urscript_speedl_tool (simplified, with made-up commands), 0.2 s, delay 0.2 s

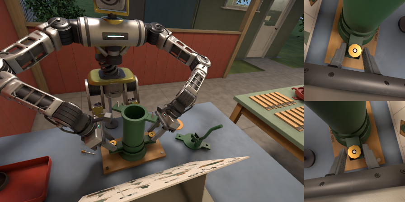R -102 488 374, 54 82 19, 34 0 -94, 38. L 56 488 435, -53 82 -22, -38 0 93, 38. Base. Camera 570, 6 58 81, 99 -11 0

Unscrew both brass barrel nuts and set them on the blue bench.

right: speedl(in_tool([0.000, -0.005, 0.005, -0.82, 0.01, 1.19]), a=5)
right: rq_move(167)
left: speedl(in_tool([0.001, -0.002, 0.000, -0.83, 0.01, 1.18]), a=5)
left: rq_move(167)
set_base([0.000, 0.000, 0.00])
